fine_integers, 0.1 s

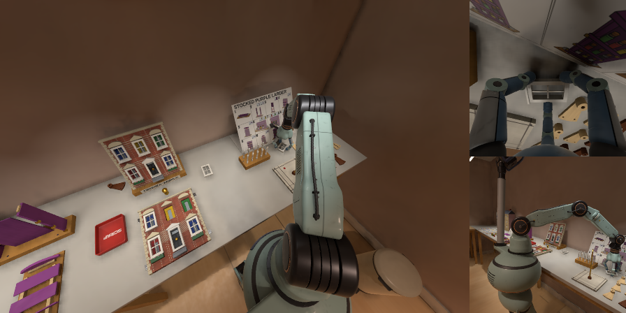R 492 -416 18, 1 0 -100, -13 -99 0, 55, tips 0 -31 147, 27 15 146, -38 22 147. Base. Camera 35 173 745, 55 -31 -78, -49 -87 0
49168,-41564,1781,31339,-2055,106,5494,0,-3136,14663,2711,1485,14583,-3810,2232,14669,0,0,0

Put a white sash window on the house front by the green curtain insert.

49216,-41477,3581,31339,-2055,109,4010,0,-2945,14588,2159,1409,14485,-2937,1770,14500,15,-2,0
